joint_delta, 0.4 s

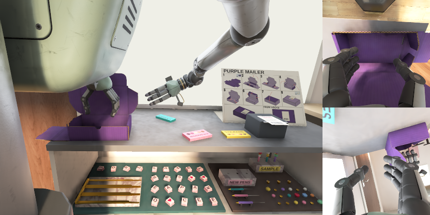R joints 79 39 -107 58 -29 62 -38, 644 -153 840, -5 89 -45, -99 2 16, 36, tips 0 -28 145, 23 26 146, 0 26 146, -23 26 147. L joints 98 15 -111 99 -70 4 83, 491 40 820, 1 0 -100, 2 100 0, 83, tips 0 51 145, 23 -50 147, 0 -50 146, -23 -50 146. Torso joints 670. Base. Camera -163 -166 1029, 96 -4 -28, -4 -100 4

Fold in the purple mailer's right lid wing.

R499500500499501500499501t500500500i500500500m500500500r500500500 L502501505501493504500501t500500500i500501501m500500500r500500500 T501 B500500500
